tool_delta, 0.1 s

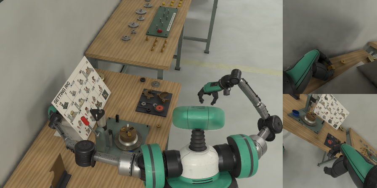R 360 1123 1177, 0 100 1, -93 0 38, 38, tips 15 21 125, 24 73 125, 6 73 126, -10 40 66, -22 39 59. L -462 1303 1299, 38 58 72, 88 1 -48, 2, tips 15 -34 124, 17 -60 125, 6 -44 68, -10 -40 60, -21 -40 54. Base. Camera 1321, 1 67 74, 100 -1 0

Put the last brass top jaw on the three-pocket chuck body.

R500500500t500500500i500500500m500500500r500499499l500499499 L500505488497498496498t502486496i502514495m500500497r500500497l500499499 B500500500
